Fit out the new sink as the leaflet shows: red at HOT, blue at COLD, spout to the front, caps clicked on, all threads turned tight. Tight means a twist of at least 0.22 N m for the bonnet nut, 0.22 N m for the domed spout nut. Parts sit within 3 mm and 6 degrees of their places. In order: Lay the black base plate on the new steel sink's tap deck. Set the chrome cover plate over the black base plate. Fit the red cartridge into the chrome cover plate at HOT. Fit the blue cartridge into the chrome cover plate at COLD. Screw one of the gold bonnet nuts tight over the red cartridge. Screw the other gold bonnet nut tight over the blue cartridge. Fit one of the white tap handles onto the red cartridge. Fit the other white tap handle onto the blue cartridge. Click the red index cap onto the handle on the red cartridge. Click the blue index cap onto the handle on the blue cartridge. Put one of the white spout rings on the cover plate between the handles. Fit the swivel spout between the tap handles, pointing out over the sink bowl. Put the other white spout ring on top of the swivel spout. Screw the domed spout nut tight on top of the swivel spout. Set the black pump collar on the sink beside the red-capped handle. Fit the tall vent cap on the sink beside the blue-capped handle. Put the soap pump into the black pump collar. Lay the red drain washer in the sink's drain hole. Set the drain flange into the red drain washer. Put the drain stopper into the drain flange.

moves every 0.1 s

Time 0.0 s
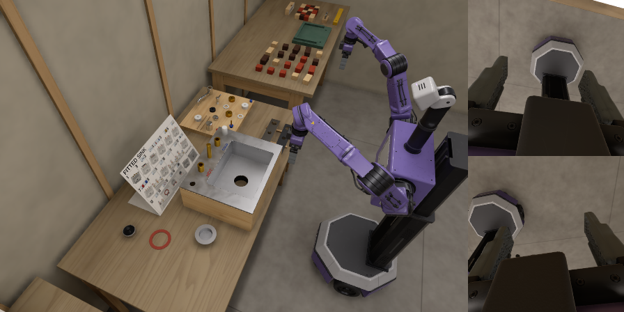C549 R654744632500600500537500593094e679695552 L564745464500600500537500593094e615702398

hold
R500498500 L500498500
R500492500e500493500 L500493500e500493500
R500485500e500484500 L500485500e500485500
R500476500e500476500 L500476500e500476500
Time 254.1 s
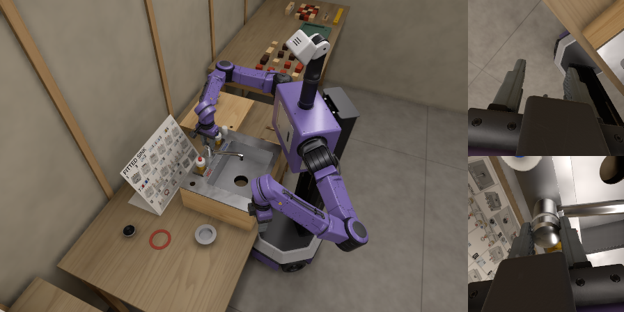C549 R469768497500600500583500445035e487720578 L523752386500600500480500598051e596735366

R500500500501572500500
R500500499501573500500e498516497
R500500499501573500500
R500500499501572500500
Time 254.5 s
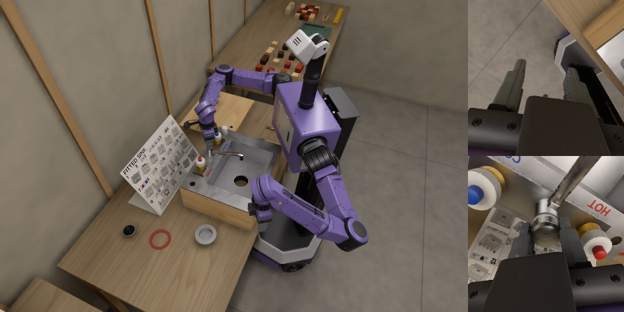C549 R469768497500600500518500402035e487725578 L523752386500600500480500598051e596735366

R500500499501572500500
R500500499501571500500
R500500499501565500500
R500500499501557500500
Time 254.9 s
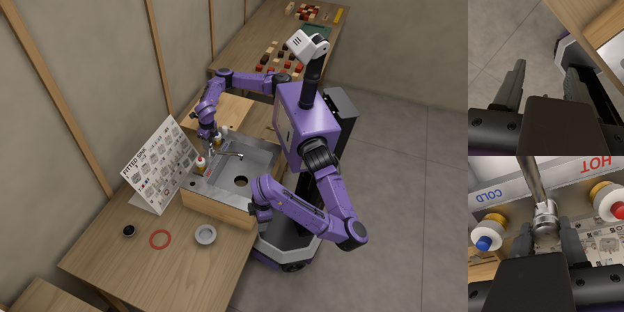C549 R469768497500600500452500412035e487730577 L523752386500600500480500598051e596735366

R500500499500551500500e500515495
R500500499500548500500
R500500499500547500500
R500500499500547500500
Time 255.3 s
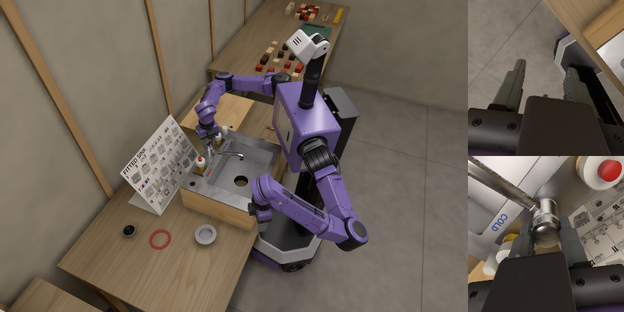C549 R469768497500600500410500456035e487734576 L523752386500600500480500598051e596735366

R500500499500548500500
R500500499500548500500
R500500499500548500500
R500500500500548500500
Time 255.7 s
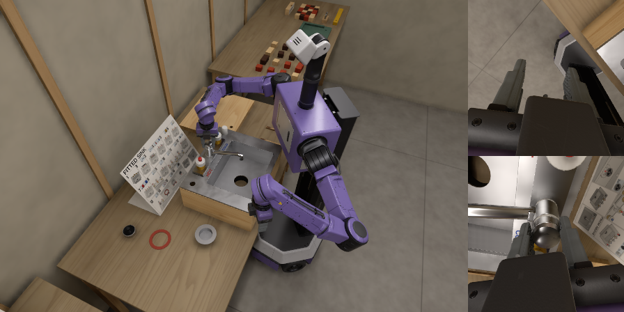C549 R469768496500600500400500506036e487738575 L523752386500600500480500598051e596735366

R500500500500548500500
R500500500500546500500
R500500500500534500500
R501500500500521500500
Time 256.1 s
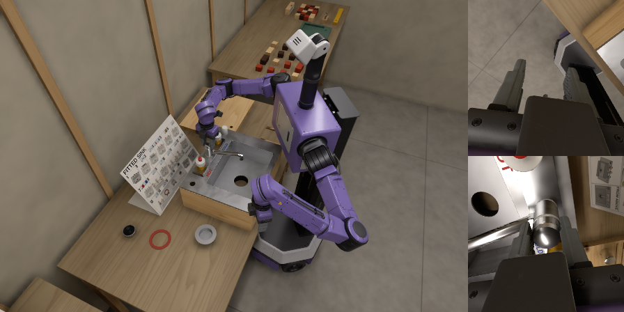C549 R469768496500600500413500549036e488741573 L523752386500600500480500598051e596735366

hold
hold
hold
hold
R501500500500509499500
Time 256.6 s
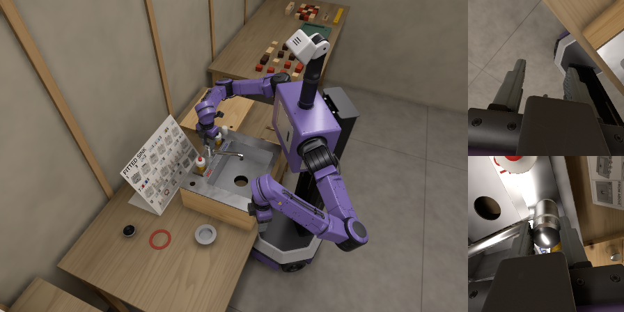C549 R469768496500600500415500553035e488742573 L523752386500600500480500598051e596735366

R501500500500517499500
R501500500500517500500
hold
hold
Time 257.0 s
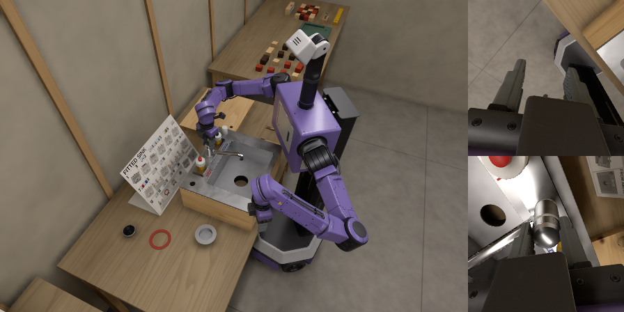C549 R469768497500600500424500565035e488743573 L523752386500600500480500598051e596735366

hold
hold
R501500500500509500500
R501500500500517500500
R501500500500517500500
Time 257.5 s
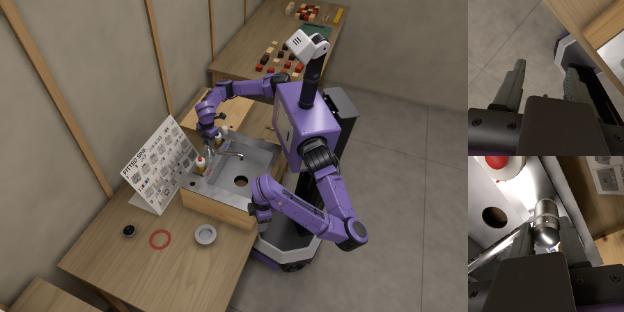C549 R469768497500600500428500569035e488743573 L523752386500600500480500598051e596735366

hold
hold
hold
hold
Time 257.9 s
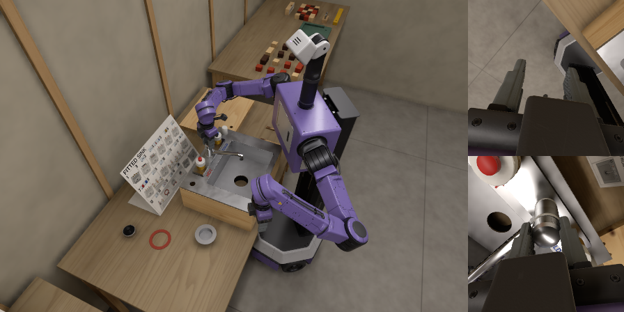C549 R469768497500600500434500575035e488744572 L523752386500600500480500598051e596735366

R500500500500502500515
hold
hold
R500500500
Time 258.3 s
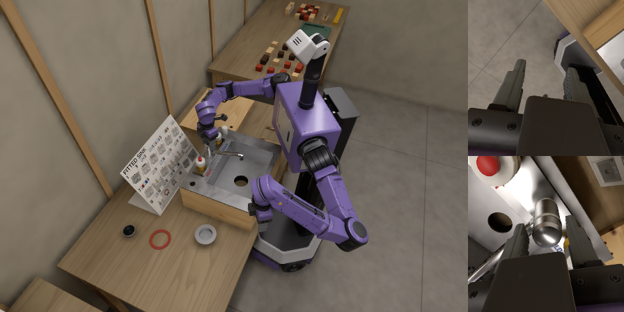C549 R470768497500600500435500576050e488744572 L523752386500600500480500598051e596735366

R500498501500500500500
R500487504500497500500
R500474509500492500500
R500469521500482500500
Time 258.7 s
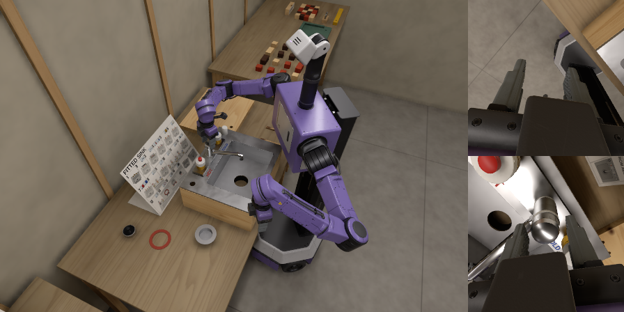C549 R469765498500600500434500575050e488742573 L523752386500600500480500598051e596735366

R500471534500471499500
R499482549500460499500
R498492559500452499500e520479556
R499502565500447500500
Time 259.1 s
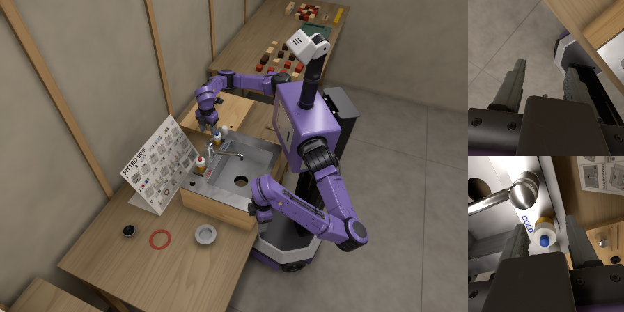C549 R469758510500600500411500545050e490734585 L523752386500600500480500598051e596735366

R499509566500444500500
R500515566500444500500
R499519566501444500503
R499522567501444500500
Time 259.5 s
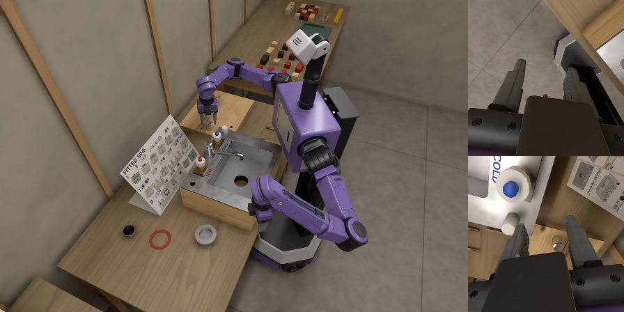C549 R468762532500600500401500485051e502731605 L523752386500600500480500598051e596735366

R499524567501444500500
R499525567500444499500
R500527566500444499500
R499528566500444500500
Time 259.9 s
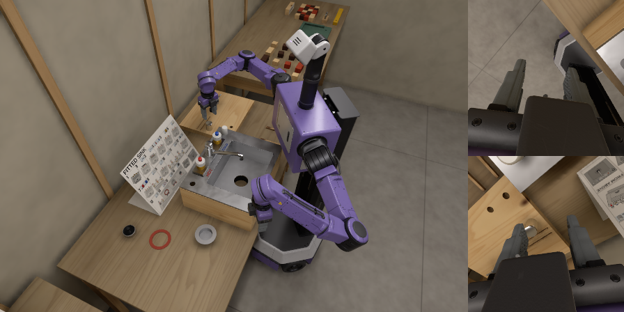C549 R467770553500600500429500430053e518729619 L523752386500600500480500598051e596735366

R499529566501444500500
R499530567500444501500
R499531567500443500500
R499532567500443500500
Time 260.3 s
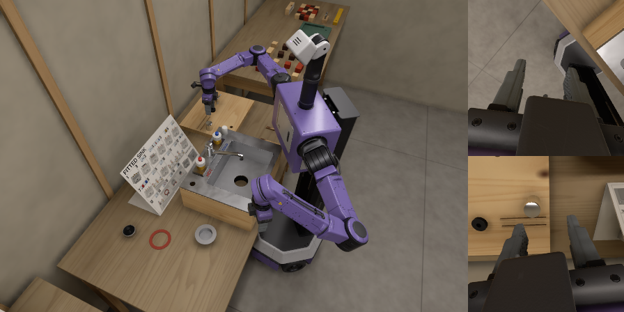C549 R467779574500600500483500401053e532726626 L523752386500600500480500598051e596735366

R499532567500443500500
R499533567501444501500
R499535566500444501500
R500537566500445501500e517494502
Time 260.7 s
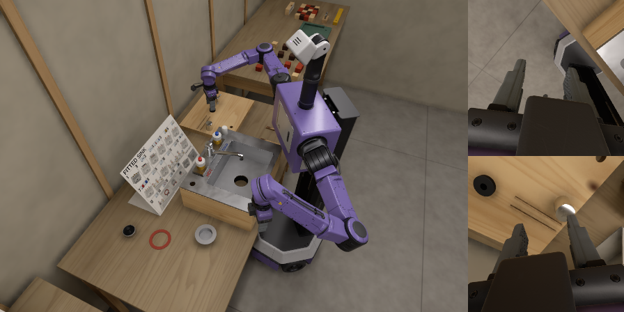C549 R466790595500600500544500410053e542725629 L523752386500600500480500598051e596735366

R500539565500445500503e511495501
R499542563501447500500e505497500
R499544558501451501500e498501500
R499543546500461501500
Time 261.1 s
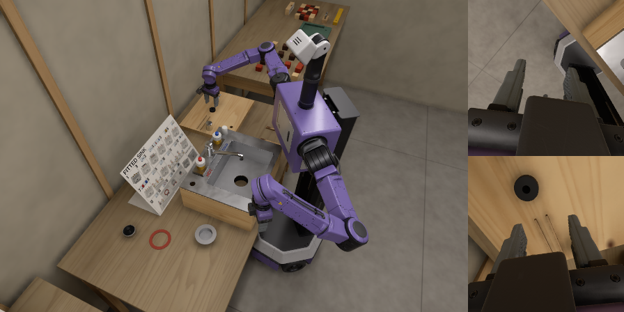C549 R465803616501600500586499450056e544724629 L523752386500600500480500598051e596735366

R500538532500472501500
R500526518
R500514508501493500500
hold
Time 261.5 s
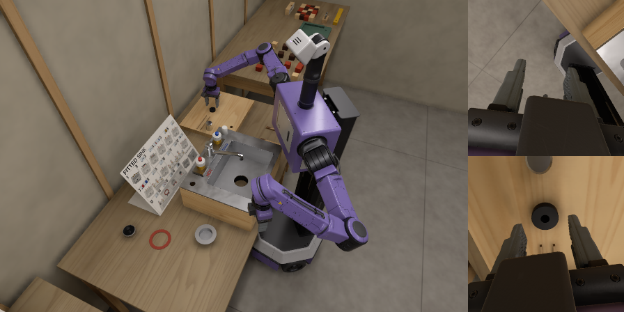C549 R465813624500600500596500472056e542725629 L523752386500600500480500598051e596735366

hold
hold
R499509499
R499518499
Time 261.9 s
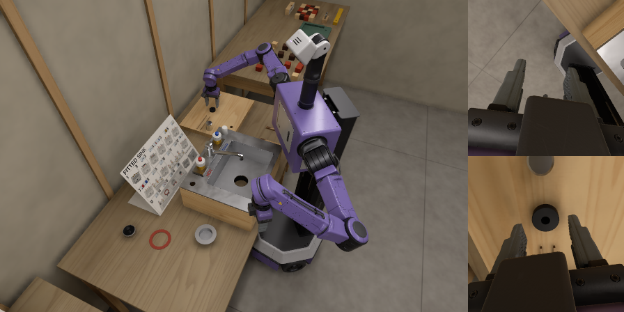C549 R465814624500600500596500472056e542726629 L523752386500600500480500598051e596735366

R499525499
R499525499
R500517500500499501500
hold
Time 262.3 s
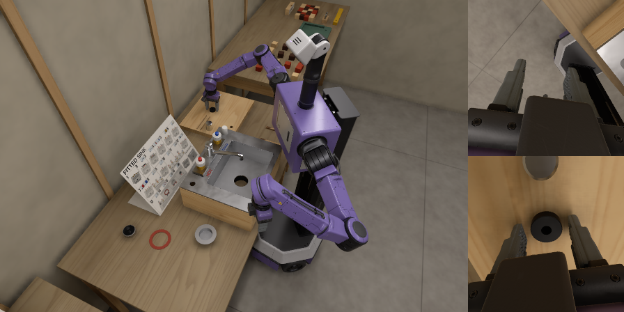C549 R465822624500600500596500473056e539728628 L523752386500600500480500598051e596735366

R501503500
hold
hold
R500500500500500500460
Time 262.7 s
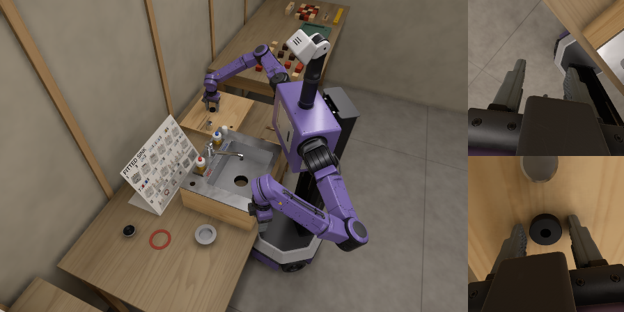C549 R465822624500600500596500473056e539728628 L523752386500600500480500598051e596735366

R500500500500500500460
R500500500500500500460
R500500500500500500490
R500498500500500500490
R500489500500500500490
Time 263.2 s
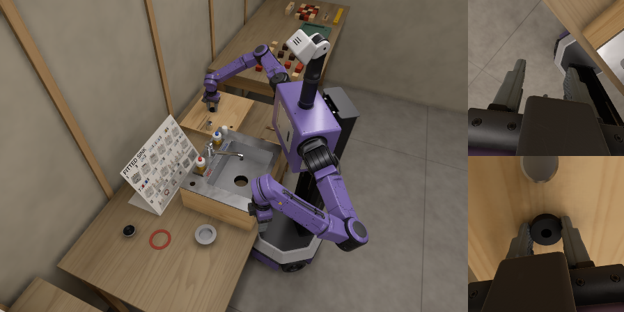C549 R465822624500600500596500473039e539728628 L523752386500600500480500598051e596735366

R500478499
R499467492500498500500
R498461482500496500500
R497458467500492499500
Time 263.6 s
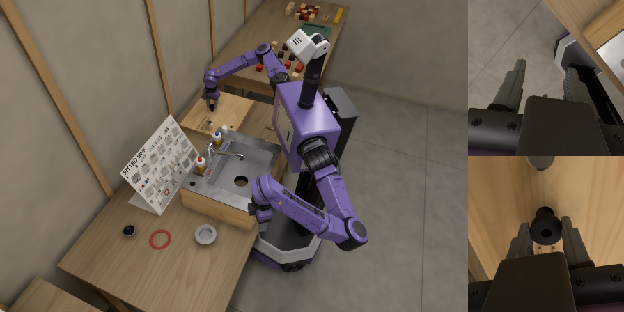C549 R465814622500600500597501475039e542726629 L523752386500600500480500598051e596735366

R495457454500489499500
R495459444500487499500
R494461439500485500500
R495464436499484500500
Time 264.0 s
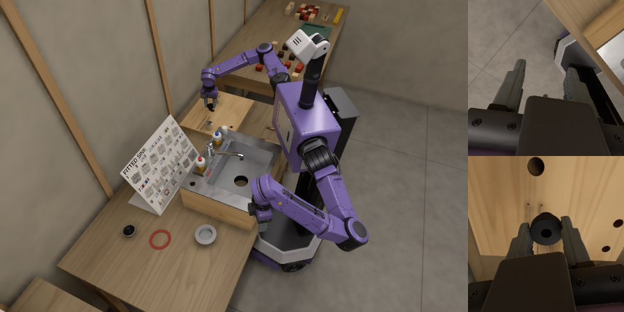C549 R464801606500600501599500487039e542725629 L523752386500600500480500598051e596735366

R495466435499484500500
R494468434499484500500
R494469434500484499500
R494470433500483499500e463509486
